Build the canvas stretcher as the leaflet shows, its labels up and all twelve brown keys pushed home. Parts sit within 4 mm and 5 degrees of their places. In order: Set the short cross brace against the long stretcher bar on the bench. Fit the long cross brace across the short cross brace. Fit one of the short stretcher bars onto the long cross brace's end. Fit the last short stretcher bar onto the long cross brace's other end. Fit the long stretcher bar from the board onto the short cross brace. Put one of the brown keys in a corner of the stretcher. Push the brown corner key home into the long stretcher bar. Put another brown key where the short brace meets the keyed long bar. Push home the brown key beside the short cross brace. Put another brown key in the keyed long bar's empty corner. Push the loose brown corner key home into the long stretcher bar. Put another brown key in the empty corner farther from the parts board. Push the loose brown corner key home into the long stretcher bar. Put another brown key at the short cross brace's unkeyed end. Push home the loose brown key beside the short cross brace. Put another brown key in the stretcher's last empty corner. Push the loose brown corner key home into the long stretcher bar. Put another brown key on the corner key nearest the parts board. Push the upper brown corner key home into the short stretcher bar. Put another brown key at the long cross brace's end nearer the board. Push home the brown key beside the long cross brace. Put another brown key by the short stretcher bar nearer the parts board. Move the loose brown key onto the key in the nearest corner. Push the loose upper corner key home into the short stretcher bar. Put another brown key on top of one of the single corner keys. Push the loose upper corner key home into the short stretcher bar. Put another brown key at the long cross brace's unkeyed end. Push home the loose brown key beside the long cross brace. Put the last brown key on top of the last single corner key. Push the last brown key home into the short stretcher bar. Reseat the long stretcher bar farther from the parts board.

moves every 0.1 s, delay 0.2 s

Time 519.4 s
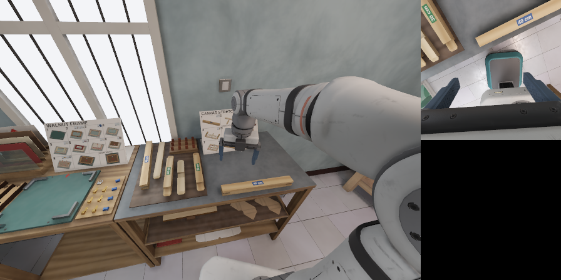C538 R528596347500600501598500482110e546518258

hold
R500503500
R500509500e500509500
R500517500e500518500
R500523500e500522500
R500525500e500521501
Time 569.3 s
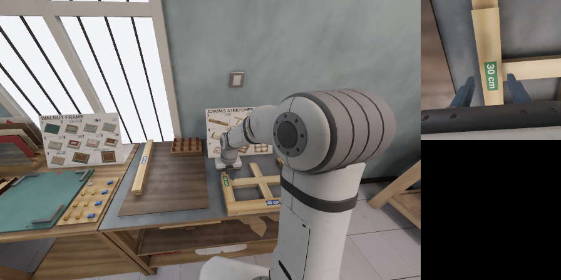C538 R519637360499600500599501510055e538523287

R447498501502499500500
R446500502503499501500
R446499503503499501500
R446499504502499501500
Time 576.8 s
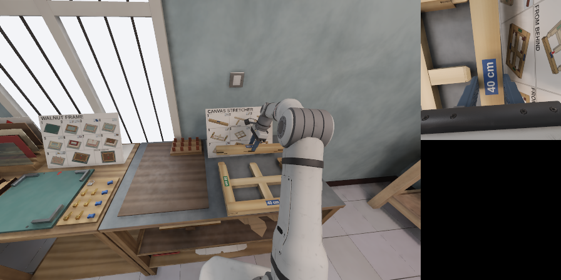C538 R564634409480598498490500600039e560546324

R500508500
R500501500500500500500
hold
hold
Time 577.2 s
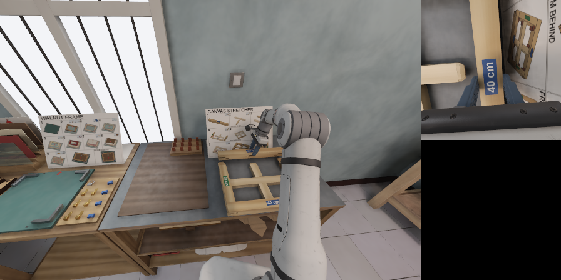C538 R565639410481598498490500599039e561548326

R498507498
R497515496
R497515493500499500500
R498509490
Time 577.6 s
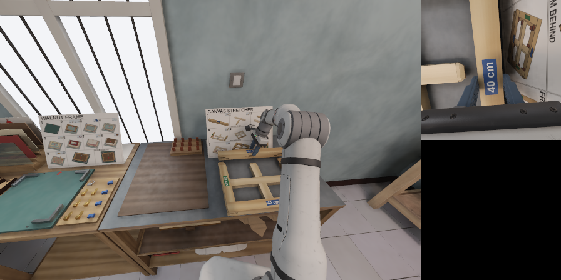C538 R564643409481598498490500600039e561548326

R500503487
R501500485
R502499484
R501499484
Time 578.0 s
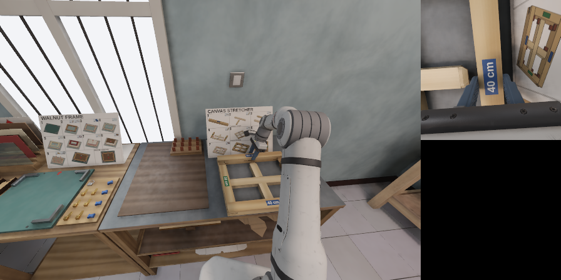C538 R564645404481598498489500599040e560546324

R501499485
R501499486
R501499491499500500500
hold
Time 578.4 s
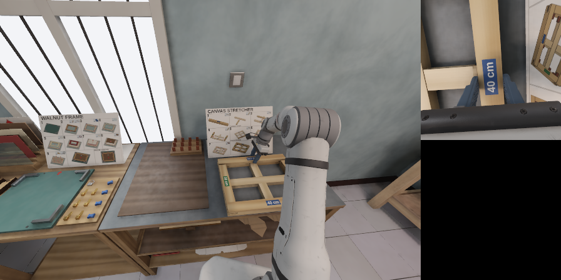C538 R565645398481598498489500599040e560542319

R500499499
hold
R500499499500499500512
hold
hold
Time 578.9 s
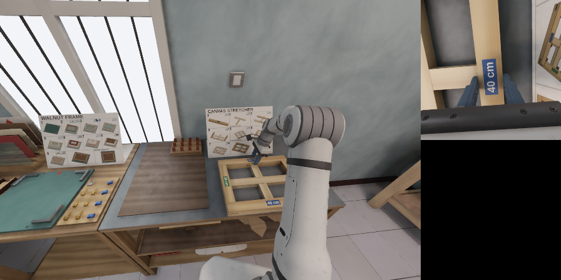C538 R565645397481598498490500599039e560542319

R500500500
R500499500
R500490500
R500481500
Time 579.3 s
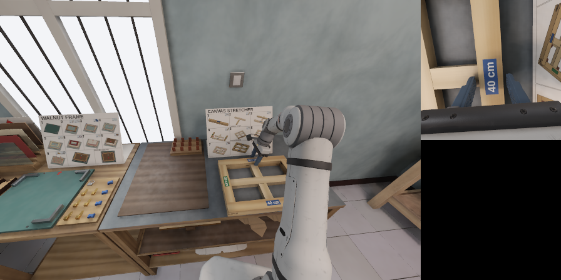C538 R565645397481598498489500599051e560542319

R500479500
R500482500
R500489500
hold
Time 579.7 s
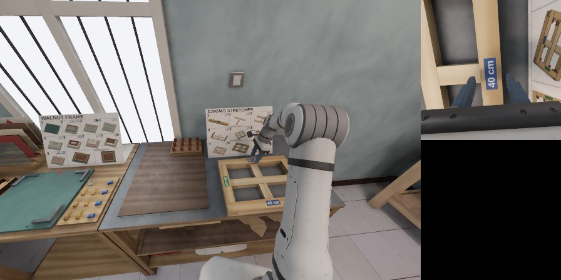C538 R565637397481598498489500599051e560539316

hold
hold
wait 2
R500499500e500504498
Re499506496
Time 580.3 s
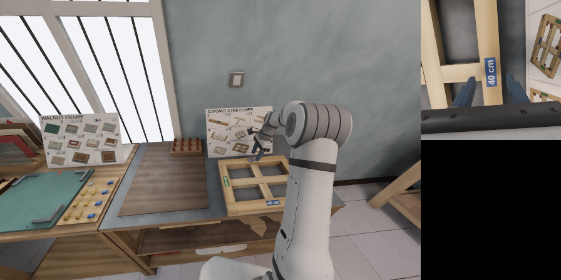C538 R565636397481598498489500599051e560539316

Re499508496
Re499509495
Re499511495
Re499513495
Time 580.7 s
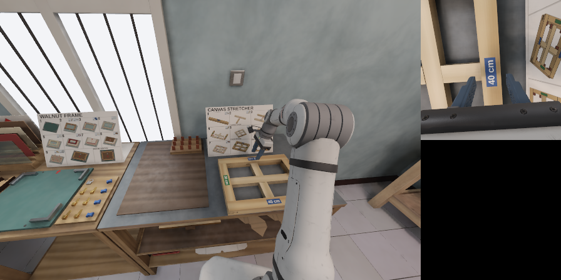C538 R565631397481598498489500599051e559538314

Re499514494
Re499515494
Re499516494
Re499517495
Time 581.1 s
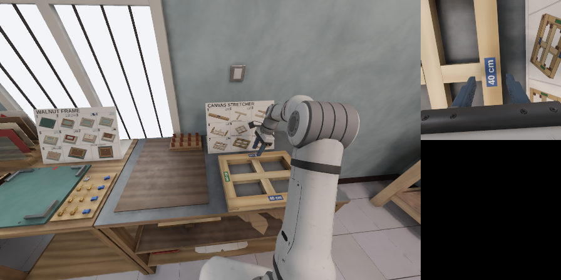C538 R565625397481598498489500599051e559537312

Re499517495
Re499517495
Re499518496
Re499518496
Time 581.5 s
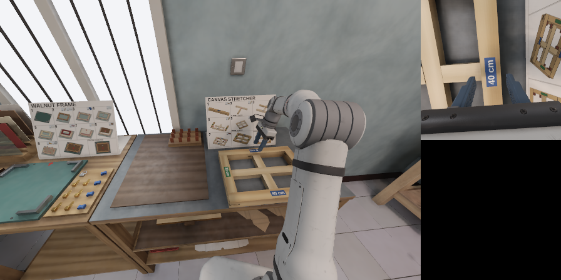C538 R565616397481598498489500599051e558536310

Re499518497
Re499518497
R500500500e500519498
Re500518498
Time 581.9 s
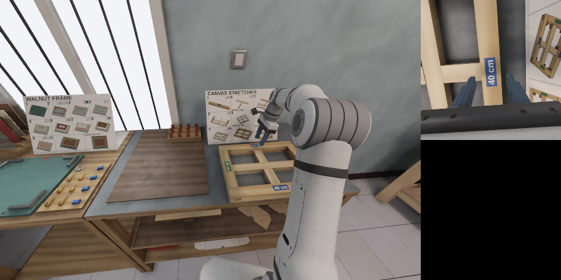C538 R565607397481598498489500599051e558535308

Re500515499
R500500500e500511499
Re500509500
hold
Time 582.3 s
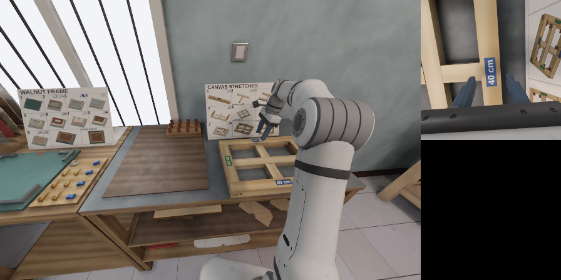C538 R565599397481598498489500599051e558533308

Re500504500
hold
hold
hold
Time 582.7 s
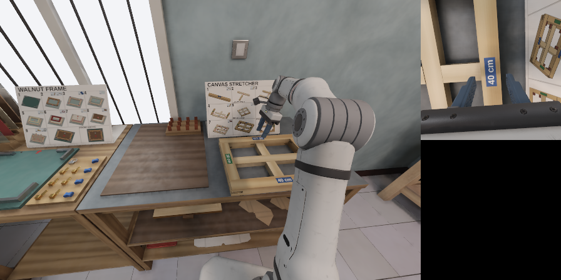C538 R565597397481598498489500599051e558533307

hold
R490500497500503501508
R478500494500506503500
R466499491500509504500
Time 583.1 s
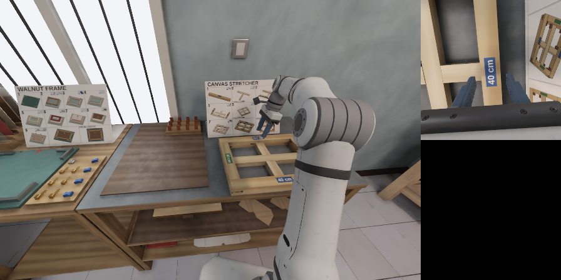C538 R562597396480598498492500600058e557532307

R459499489500511505500
R452499487500513506500
R449498486500514507500
R448498486501514507500
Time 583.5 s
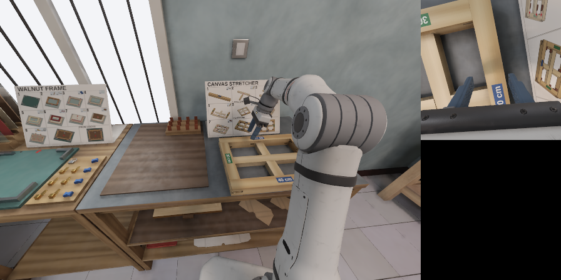C538 R543596391472596502510500600059e552528299

R448498486502514507500
R448498486502514507500
R448499486502514507500
R448498487502514507500
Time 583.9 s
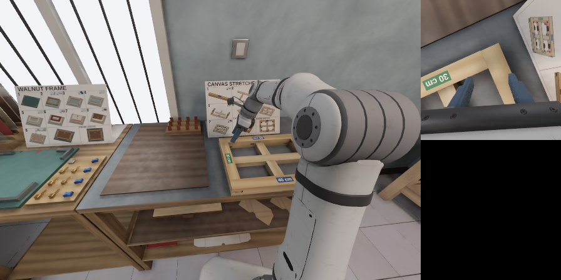C538 R523596385465593510528500596059e546523288

R448498487503514506500
R449498487503513506500
R449498487503513506500
R449498487504514506500
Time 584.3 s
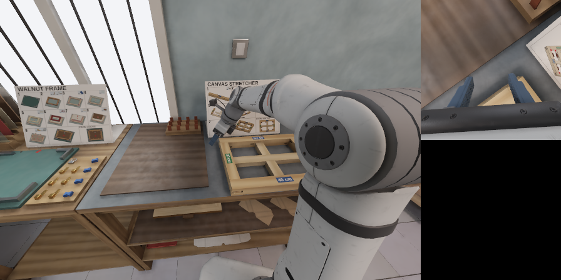C538 R500595379459589522547500588059e542520278

R449498487505514506500
R450498487505514506500
R450499488504514505500
R450499489505515505500
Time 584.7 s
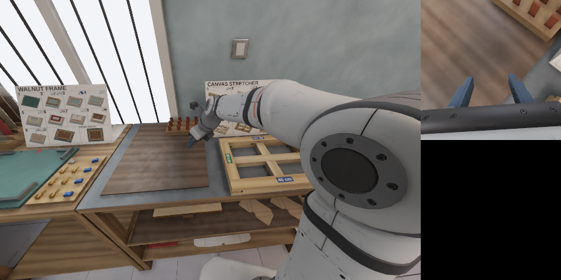C538 R478594373458583536565500576059e540519271

R453498494506516505500
R468497507507518506500
R484496522508520506500
R503496535508519505500
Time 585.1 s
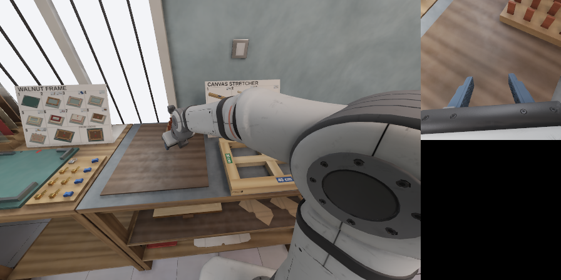C538 R459594371463576553582499558059e535520271

R520497543508517504500
R531497547507516504500
R533496546507515503500
R534497546507514502500
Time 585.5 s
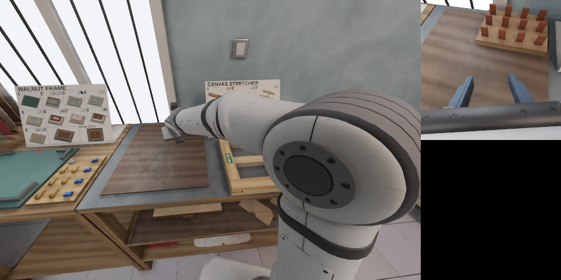C538 R465592389474567569594500535059e531521277

R534496546507514501500
R530499541506513501500
R523502535505510501500
R514507527503506500500
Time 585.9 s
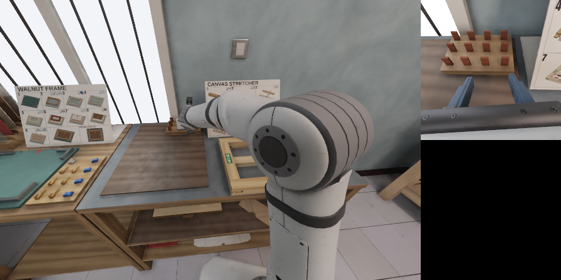C538 R478591408487560579599500516059e529524286

R506513520
R501511512501501500500
hold
hold
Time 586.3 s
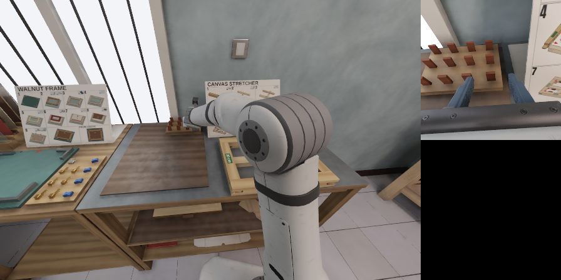C538 R482596417492557582599500510059e527527293

hold
R499504505500500500469
R499507510
R498508512
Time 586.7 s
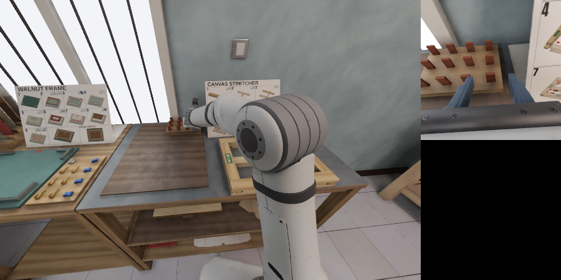C538 R481596418492557582599500510059e527528295

R499507510500500501500
R499504506
hold
R500499500
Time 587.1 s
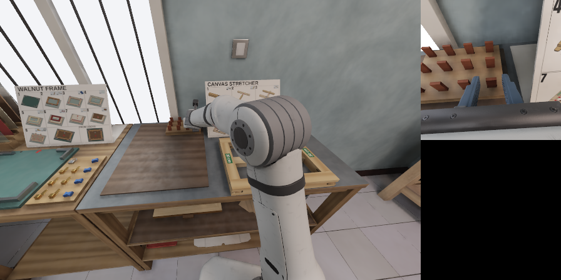C538 R481599422491557582599501510029e525530298

hold
R500500500500500500497
R500500500500500500496
hold
hold
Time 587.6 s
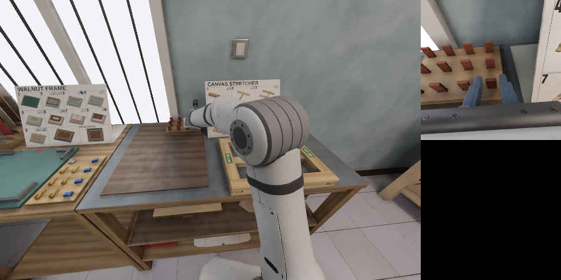C538 R481599422491557582599501510026e525530299

R500500500500500500497
hold
R500499500500500500497
hold
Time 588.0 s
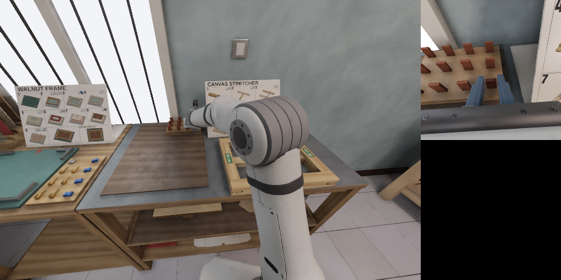C538 R481599422491557582599501510021e525530299

R500500500500500500497
hold
R500499500
R500491499500500500496
R500483499500500500509
R500477500
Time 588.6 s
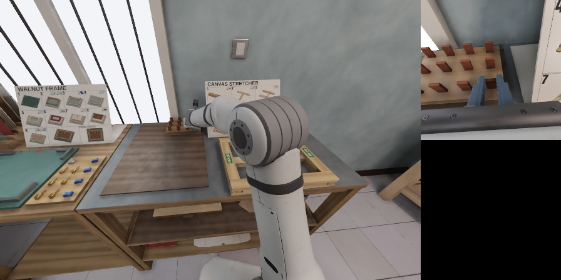C538 R481599422491557582599501510018e526530298

R501476500
R507479492495501499500
R514484483490503499500
R522495473484504499500
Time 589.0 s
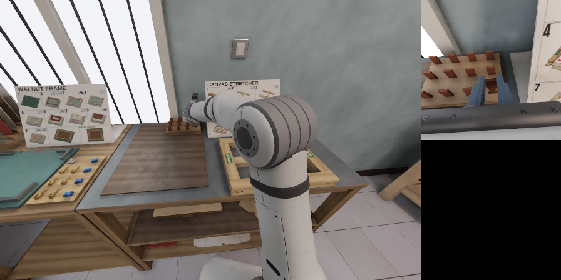C538 R481589422491558581600501510018e527528295

R527504466479505499500
R531507459474505499500
R534508454472506500500
R535507452471506500500
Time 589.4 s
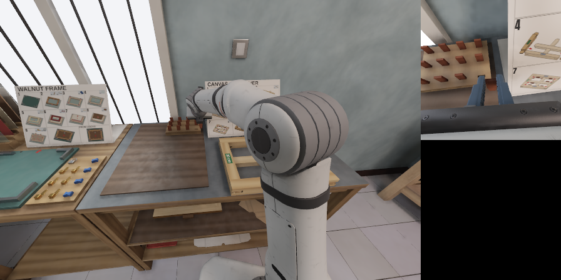C538 R494588407498580560600501502019e532525289

R535507452471506500500
R535506452471506501500
R535505452471506502500
R535504452471507502500
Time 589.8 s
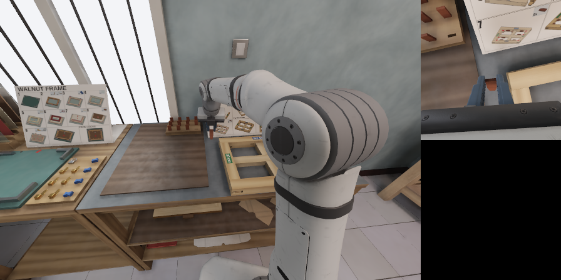C538 R507591389501596527600501495019e537523286

R535504452471507503500
R534503452471506504500
R533502453472506504500
R531502457474506503500
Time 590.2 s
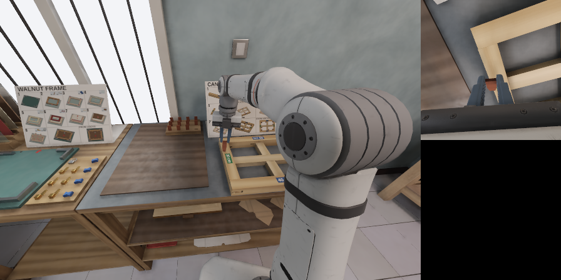C538 R522593369496599485599501485019e542523287

R527502462477505503500
R521509471482504503500
R516517479487503502500
R509526488492501501500
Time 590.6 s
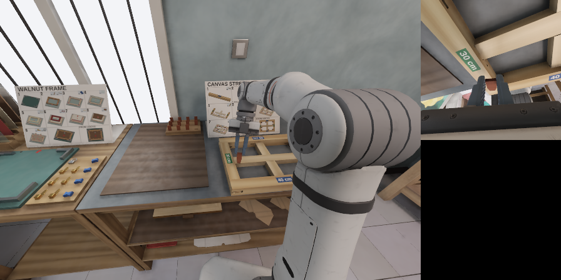C538 R534594351488587453597501478019e546523289

R504531495
R501530499
R501524500
R500514500
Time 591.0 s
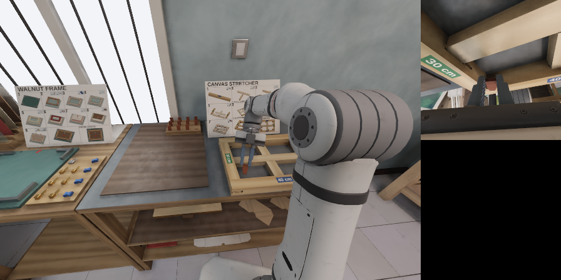C538 R537605347486582444597500476019e547525293

hold
hold
hold
R499502497500501499500
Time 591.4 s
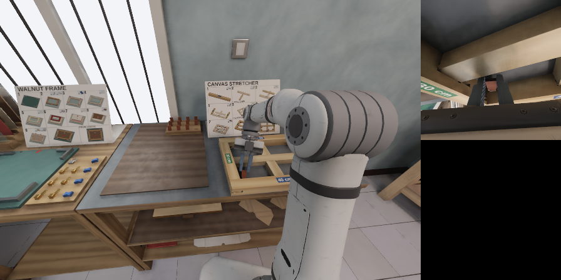C538 R537610347486582445597500476019e547526294

R497503494500502499500
R497502494
R498501496
R499500497
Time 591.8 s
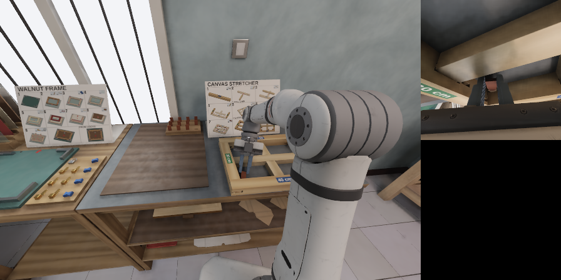C538 R536611345486582445597499474019e546525293

R499499496
R499499495
R498500494
R498500494
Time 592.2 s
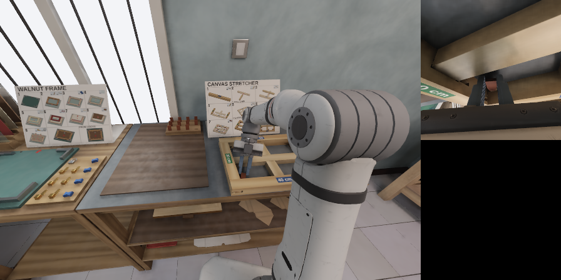C538 R536611343486582445597499474019e546524292

R499500494
R499500496
hold
hold
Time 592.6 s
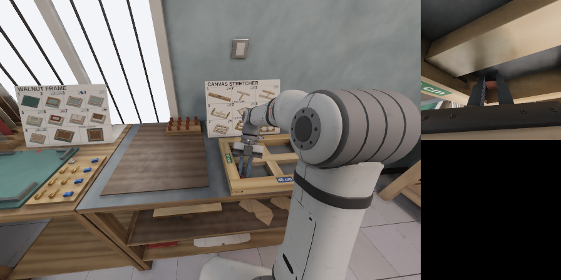C538 R535611341486582445597499474019e546524290

hold
R501500500500500500510
hold
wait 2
R500496502
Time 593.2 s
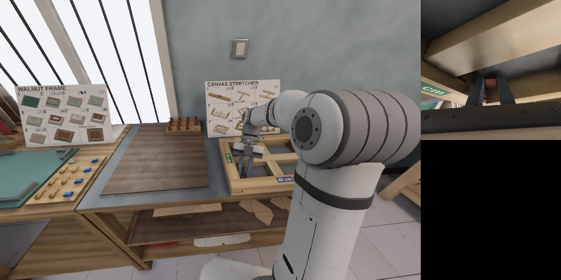C538 R535611341486582445597499474029e546524290

R501489507500500500497
R503485510
R503485510
R502489507
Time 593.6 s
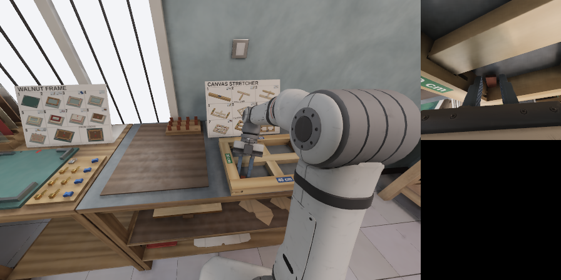C538 R536608343486582445597499474029e546524290

hold
hold
R500500499500500500496
hold
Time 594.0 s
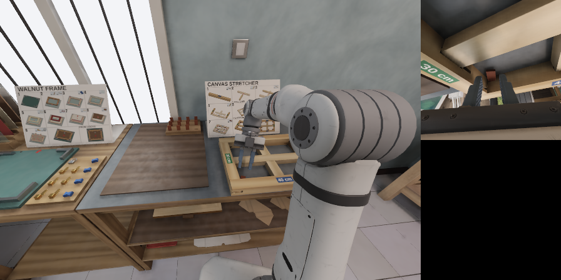C538 R536605345486582445597499474026e546524291

R500500500500500500497
hold
hold
hold
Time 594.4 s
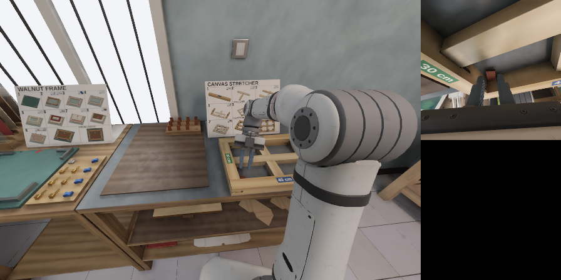C538 R536605345486582445597499474021e546524291

R500487502500500500540
R501475503501502499540
R501479499504508498540
R501490494507515498540
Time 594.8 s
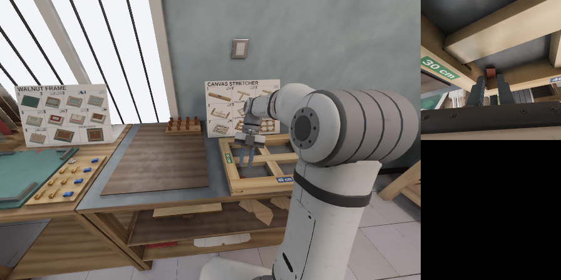C538 R537599346486583445596499473028e547524290

R502497490510521496540
R503500487511525494540
R504501485512528492540
R505501485512530490534
